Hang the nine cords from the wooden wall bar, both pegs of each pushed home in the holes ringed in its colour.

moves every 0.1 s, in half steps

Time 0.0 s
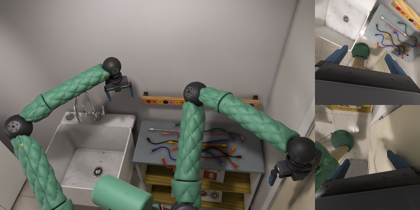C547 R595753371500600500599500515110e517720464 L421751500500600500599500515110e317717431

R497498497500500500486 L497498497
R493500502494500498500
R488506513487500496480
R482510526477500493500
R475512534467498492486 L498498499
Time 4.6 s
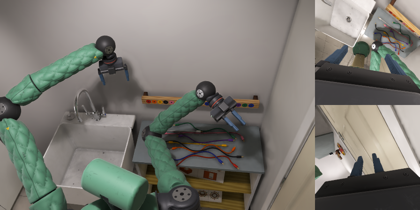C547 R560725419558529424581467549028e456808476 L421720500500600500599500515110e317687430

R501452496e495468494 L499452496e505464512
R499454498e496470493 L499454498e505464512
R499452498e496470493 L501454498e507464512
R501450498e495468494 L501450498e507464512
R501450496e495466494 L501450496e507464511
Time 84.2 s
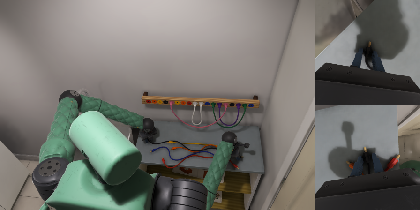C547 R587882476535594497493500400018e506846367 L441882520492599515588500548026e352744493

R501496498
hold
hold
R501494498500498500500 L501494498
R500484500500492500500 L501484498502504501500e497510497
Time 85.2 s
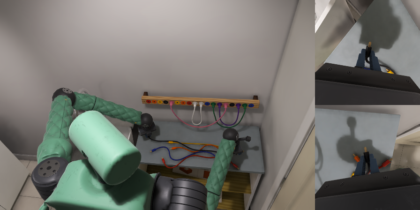C547 R586867477534594507521500402014e513846363 L442867520494598516593500536014e346738493

R490410512502462501500 L523420499500516500500e506460508
R485410514500462500500 L533424495500516500500e514464509
R480412517500462500500 L537428495500516500500e524466510
R480414517500462500500 L539430495500516500500e522464509
R480412519499462502500 L542428494500516500500e529466509
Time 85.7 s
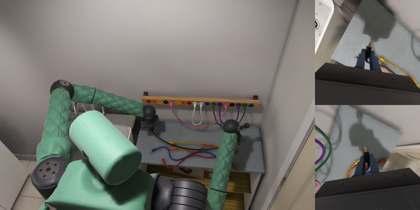C547 R582844481530594518553500415014e523845363 L451848520496598517598500522014e347726495

R479414521499462502500e551482532 L542428492500516500500
R480414530500462500500 L544428495500516500500
R483424536500462500500 L541432496500516500500
R486426552502462501500 L544428501500516500500
R489438562500462500500 L543432505500516500500
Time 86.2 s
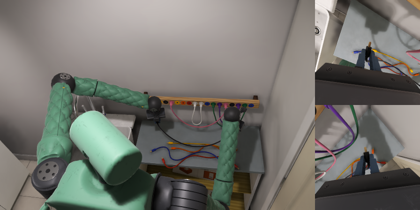C547 R578824492521594527579500439014e535839372 L462830519499598517600500507014e352716496

R493450571500462500500e526480546 L543434515500514500500e538470507
R499458579500462500500e540458575 L542438526500516500500
R501472584499462502500e542456574 L542446540500516500500
R505480581499462502500 L537458549500516500500
R502488568502464501500 L525472554500516500500
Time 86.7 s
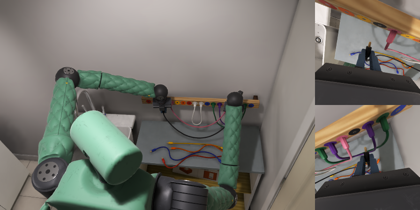C547 R578817513510594532595500469014e546830388 L473818530501599517600501493014e360709497

R501492551502468501500 L513484546500516500500
R499494531502476501500 L505492531501512498500
R499494516502486501500 L502496515501508498500
R498496508 L498498506
R497496503501498498500
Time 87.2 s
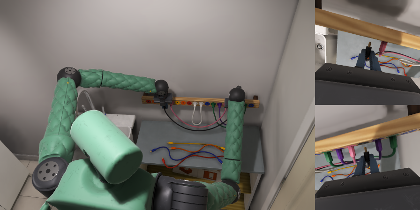C547 R579816520505594534599501484014e550825393 L475817536503599517599500485014e361709498

R498498499 L498498499
L498498499
hold
hold
hold
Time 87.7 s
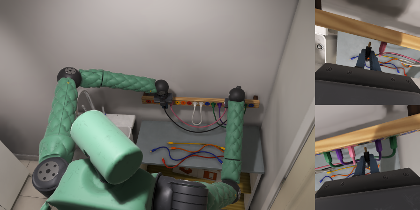C547 R579817520505594534599500484014e550825393 L475817536503599517599500485014e361709498

hold
R494494498 L494496498
L494496498
R494496498500498500500 L494496498
hold
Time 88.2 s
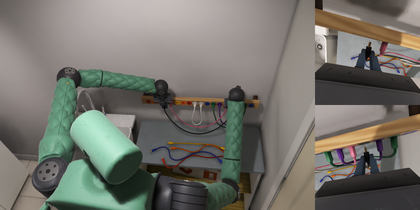C547 R578816520505594534599500485014e550825393 L475817536503599517599500485014e361709498

R499496498500500500500
hold
hold
R496496499
hold
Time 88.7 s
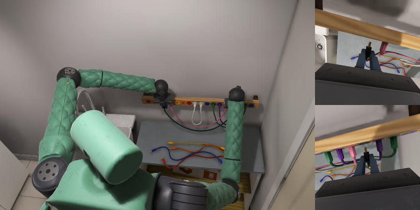C547 R578816520505594534599500485014e550825393 L475817536503599517599500485014e361709498

hold
hold
hold
hold
hold
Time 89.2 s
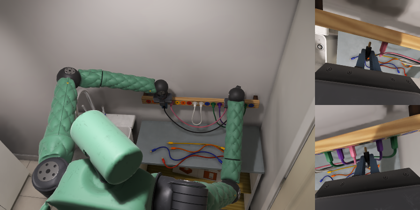C547 R578816520505594534599500485014e550825393 L475817536503599517599500485014e361709498

hold
hold
hold
hold
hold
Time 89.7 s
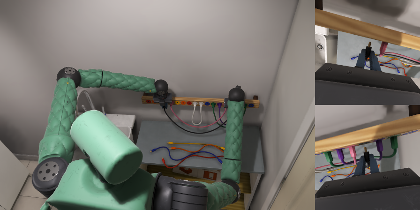C547 R578816520505594534599500485014e550825393 L475817536503599517599500485014e361709498

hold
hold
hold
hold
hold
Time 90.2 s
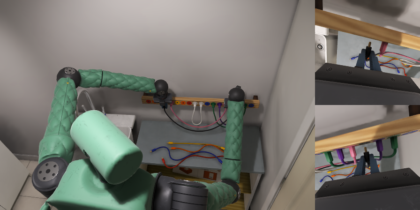C547 R578816520505594534599500485014e550825393 L475817536503599517599500485014e361709498

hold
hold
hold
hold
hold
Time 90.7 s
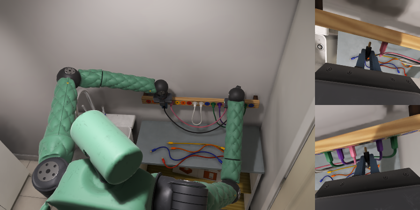C547 R578816520505594534599500485014e550825393 L475817536503599517599500485014e361709498

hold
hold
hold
R500496506 L500498506502502501500
R502496515 L502498515
R504496522 L504498522
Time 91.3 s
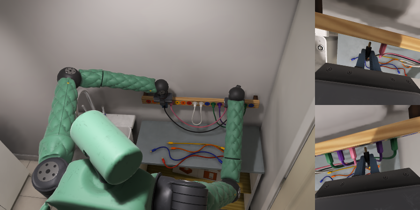C547 R579816521505594534599500485014e550825394 L475817538502598518599500484014e362710498

R503496526 L503498526
R501494525 L500498527
R501494525502500499500 L500498527502500499500
L499498516
hold
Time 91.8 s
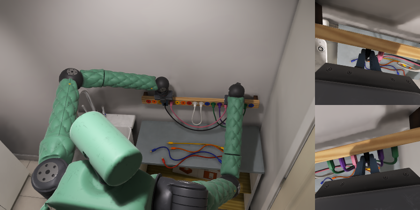C547 R580816526505594533599500485014e550822398 L476817542502599517599501484014e364711498

R500496508 L499498510
R499496504 L500498508
R498496501 L498498506
R498496499 L499498502502500499500
R497496497502500501500 L498498499
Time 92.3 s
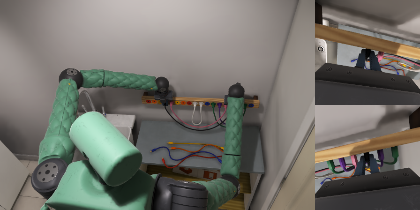C547 R580816526505594533599500485014e550822398 L476817542502599517599500484014e364711498

R497496495500500500514 L497498497502500499514
hold
L497498497
hold
hold
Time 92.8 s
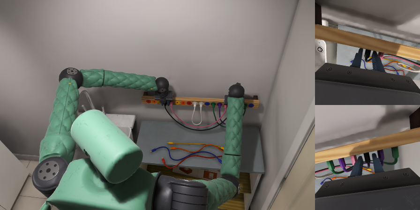C547 R580817526505594533599500485028e550823397 L476817542503598518599500484028e363711498

hold
hold
hold
hold
hold
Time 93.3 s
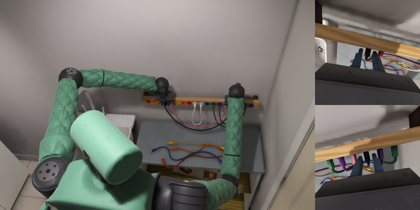C547 R580816525505594533599500484028e550823397 L476817542503598518599500484028e363711498

R496488486502506501500 L495490488500492500500
R494480473502512501500 L492482472500484500500e510494501
R491474453500514500500 L489476453500472500500
R491474441500516500500 L489476440500464500500
R491484433500518500500 L491484433500460500500
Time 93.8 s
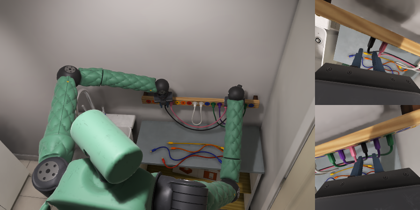C547 R579812517508594533597500475028e549826393 L475813534499598518600500502028e362706498

R492498431500518500500 L494496429500460500500
R495514436500516500500 L500516433500462500500
R495528440500518500500 L502530438500460500500
R497542449500518500500 L504544445500460500500e536536505
R500552458500518500500e486512483 L508550454500460500500e539540503
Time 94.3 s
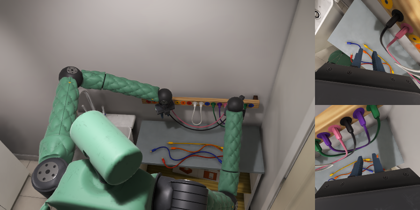C547 R578818501514594532591501460028e544834379 L475819517493598517593500538028e365709498

R502558465499516498500e472522468 L510556461500460500500e541548504
R501560469501516498500e468522469 L509562465500460500500e537554503
R500562473500518500500 L507562471500460500500e537554501
R503564476500518500500 L509564471500460500500
R504562480501518498500 L511562476500462500500
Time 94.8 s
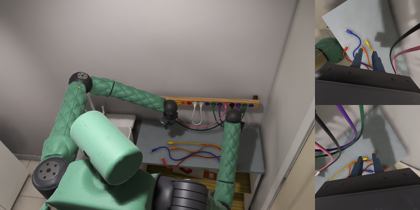C547 R579834494519594529584500446028e537840369 L478835509487598513573500569028e374720499

R506566481501518498500 L512566474500460500500
R505564483501518498500 L511566476501460498500
R503564484500516500500 L510562480501462498500
R500564485500516500500 L508564480500462500500
R502564486502518499500 L508566481500460500500
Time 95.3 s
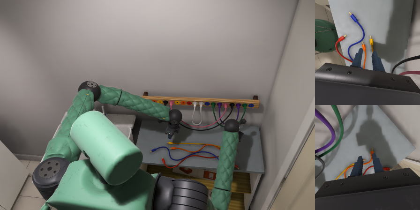C547 R581853490523594526575500433028e530843362 L481853503483598508544501590028e381735497

R504566487502518499500 L510568482501460498500
R502562486500518500500 L507564483501462498500
R502560488500518500500 L504560487500462500500
R500550492501516498500 L503552490500466500500
R499534496501512498500 L502534494502478501500
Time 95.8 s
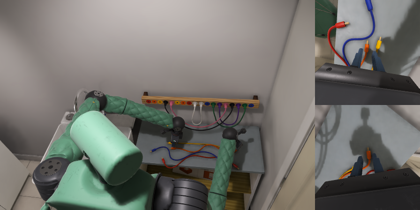C547 R582868487527593523564500423028e522846359 L483869500482598502513501599028e385750494

R499518498500508500500 L499518496502488501500e519518493
R499506498500504500500 L499506498500494500500
R499500498 L497502497501496498500
L497500497
R498496499
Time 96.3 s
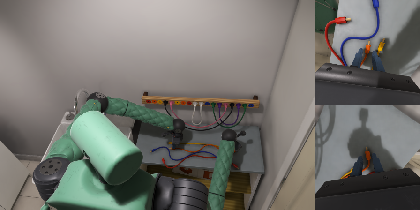C547 R582873487529593521560500420028e521846359 L484873499482598501504500600028e386752493

R498496499500502500500
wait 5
L498496499
hold
hold
hold
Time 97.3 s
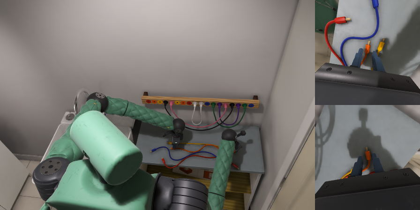C547 R582873487529593521559500419028e521846359 L484873500482598501504500600028e386752493

R498512499 L498514499
R498528499 L498530499
R497536497 L498538499
R499534498 L498534501
R498522499 L499524498500498500500
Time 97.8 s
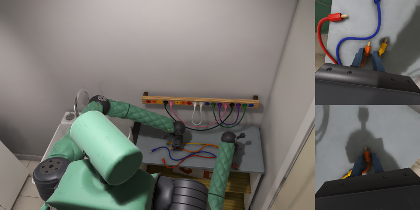C547 R582880487529593521559500419028e520846358 L484880500482598501504500600028e388756492

R496512499 L499512498
R496502499
hold
R499496498
R499496498499500502472 L498498499500500500472
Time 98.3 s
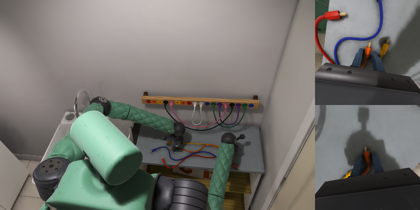C547 R582882487529593521559500419028e519846358 L484882500482598500503500600028e389758491

hold
R498496499500500500500
hold
hold
hold
R498490499500498500500 L496488499500504500500
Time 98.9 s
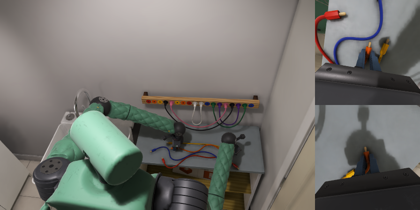C547 R582882487528594521559500419014e520846358 L484882500481598500503500600014e389758491

R498476499500492500500 L498476499500512500500
R498458499500488500500 L498458499500522500500
R498444499500486500500 L499444498500530500500
R489430503500484500500 L496432501500534500500
R473420506501484498500 L491426503500536500500
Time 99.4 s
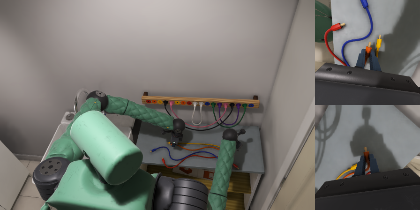C547 R581869488526594524568500427014e523845358 L484870500482598505527500596014e387749494

R450422512500484500500 L482430505500536500500
R430428516500484500500 L472432508500536500500
R416436520500484500500 L467434513500536500500e469446512
R410438521502484501500 L462436515500536500500e464446510
R410440521502484501500 L462438514498536499500e462450507
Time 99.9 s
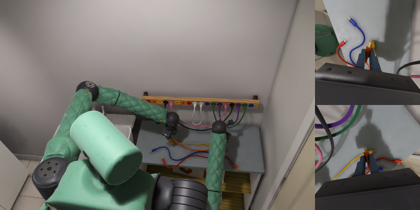C547 R561852492522593528578501438014e521846361 L476853504485598511557500582014e378734497

R410442521500484500500 L460436513498536499500
R408444520500484500500 L460436513500536500500
R408444522500482500500 L458438514500536500500
R409446522500484500500 L460440515499534502500
R407444524500484500500e485490550 L459438519500536500500
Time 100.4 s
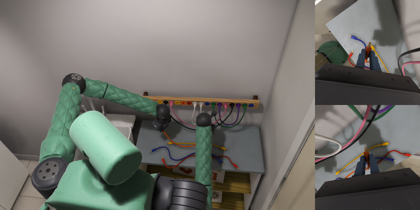C547 R538838498518593531587500450014e515845369 L466837508489598515581500559014e364720498

R408446526500484500500 L462440522500536500500
R413446532500484500500 L463444524500534500500
R414448536499484502500 L467444532500534500500
R416448543499482502500 L471448541500536500500
R422450551500482500500 L477454549499536502500
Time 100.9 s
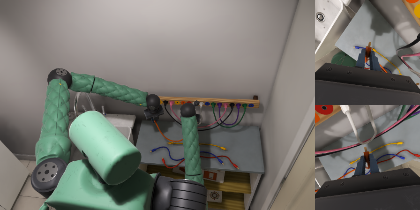C547 R515824509513593533593500464014e509842382 L457823517495598517596500530014e351708496

R429454562502484501500 L482460557499536502500e485474495
R443462570501484502500 L489468562500536500500
R461470574499484502500 L497474566500536500500
R480480565500484500500 L502484561500534500500
R491486556500484500500 L506490554502534501500
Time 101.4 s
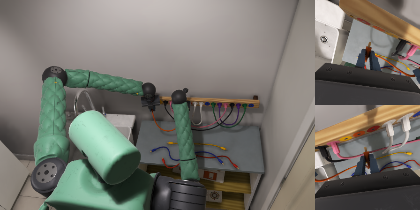C547 R503817527508594534598500478014e506834400 L455817534500599517600500498014e347704495

R498490539500486500500 L507494540502528501500
R502492521500490500500 L506496523502518501500
R503494509 L503496509501510498500
R502494501500498500500 L504496501501506498500
R501496498500498500500
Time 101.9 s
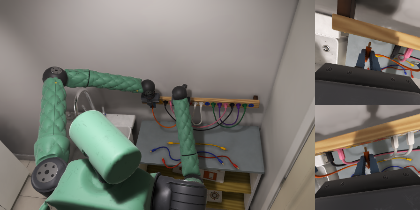C547 R503816532506594534599500484014e508831405 L456817539503598518599500485014e346705495

hold
R502498499
hold
hold
hold
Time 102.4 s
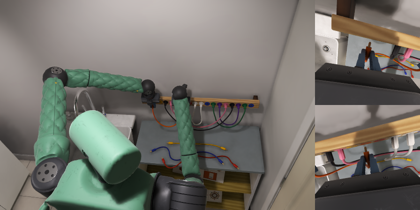C547 R503816532505594534599500485014e508831406 L456817539503598518599500485014e347705495

hold
R504498495 L503496497
R506498495
hold
L503496497
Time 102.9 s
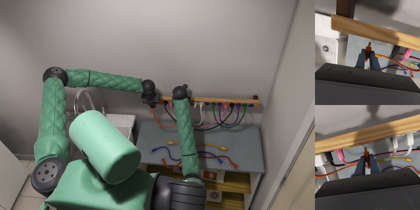C547 R503816532506594534599500485014e508831405 L456817539503598518599500485014e347705495

hold
hold
R503496505 L503498503499502502500
R507496512 L505498512
R508496521 L508496521
R507498525 L506496527502500501500
